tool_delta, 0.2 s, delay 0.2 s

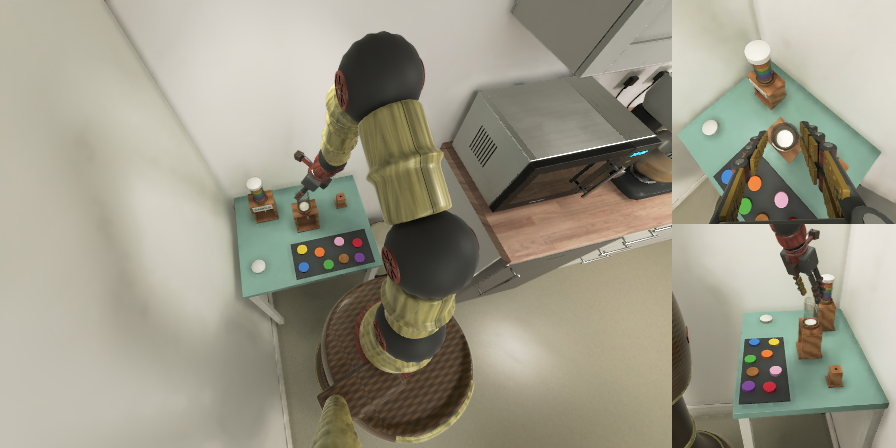R -119 833 589, -40 89 23, 49 0 87, 52. Camera 1086, 0 88 47, 100 0 0

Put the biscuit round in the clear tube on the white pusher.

R500500500500500500501
